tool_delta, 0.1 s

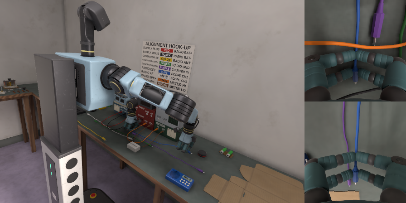R 245 573 813, 0 100 0, 63 0 77, 0, tips 19 -5 107, 19 7 107, -19 11 107, -19 -10 107. L -101 633 1103, 0 100 0, -62 0 -78, 0, tips 19 6 107, 19 -6 107, -19 -11 107, -19 11 107. Base. Camera 1403, 3 32 95, 100 -10 0

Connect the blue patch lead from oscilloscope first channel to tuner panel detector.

R500501500500500500501t500507494i500489490m500487491r500513490 L499500485500500499500t500492495i500512491m500511492r500489493 B500500500
